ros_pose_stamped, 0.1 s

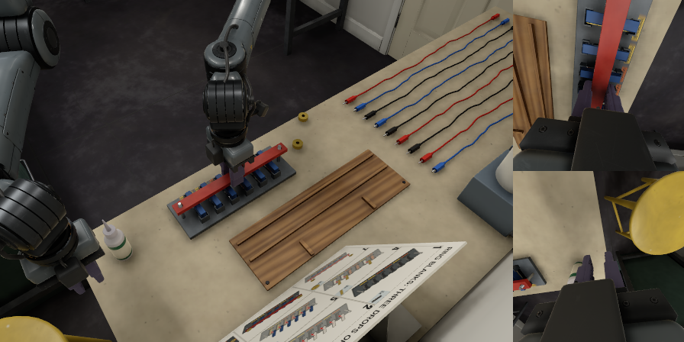R 405 -312 103, 0 0 -100, 14 -99 0, 22. L 298 5 61, 0 0 -100, -99 -14 0, 24. Base. Camera 747 -177 710, -53 28 -80, 47 88 0
right_pose: {position: {x: 0.4051, y: -0.3124, z: 0.1033}, orientation: {x: -0.997, y: -0.072, z: 0.002, w: 0.001}}
right_gripper: {position: 0.0219}
left_pose: {position: {x: 0.2978, y: 0.0052, z: 0.0607}, orientation: {x: -0.756, y: 0.654, z: -0.001, w: 0.000}}
left_gripper: {position: 0.0237}
base: {forward: 0.0000, left: 0.0000, turn_left: 0.000}

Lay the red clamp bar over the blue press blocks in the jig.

right_pose: {position: {x: 0.4052, y: -0.3122, z: 0.1034}, orientation: {x: -0.997, y: -0.072, z: 0.002, w: 0.001}}
left_pose: {position: {x: 0.2985, y: 0.0050, z: 0.0567}, orientation: {x: -0.757, y: 0.654, z: -0.001, w: 0.000}}
left_gripper: {position: 0.0000}
base: {forward: -0.0002, left: 0.0002, turn_left: 0.000}
